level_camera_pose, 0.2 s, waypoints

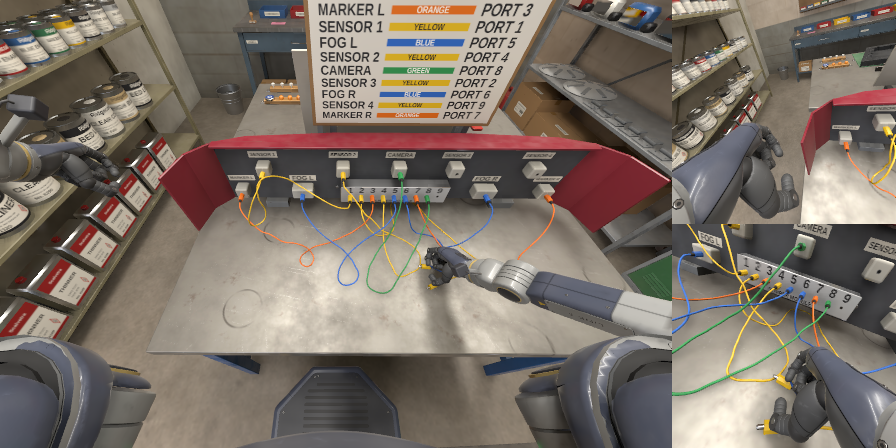R 270 628 313, -37 93 0, -4 -2 100, 14, tips 18 26 106, 18 66 105, 6 43 74, -10 40 66, -22 39 59. L -446 333 366, 33 93 19, 50 0 -87, 15, tips 18 -26 106, 17 -69 107, 6 -44 74, -10 -41 66, -22 -40 59. Base. Head 0 52. Camera 1436, 0 79 61, 100 0 0
R567657328463593500496498600014t500500500i500500500m500500500r500500500l500500500 L388583341533593519550500413015t500500500i500500500m500500500r500500500l500500500 B500500500 E500500

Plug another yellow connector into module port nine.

R569657327463593499496500600016t499500501i498505506 L389583342532593519550500413015i500499500r500500499 E499500
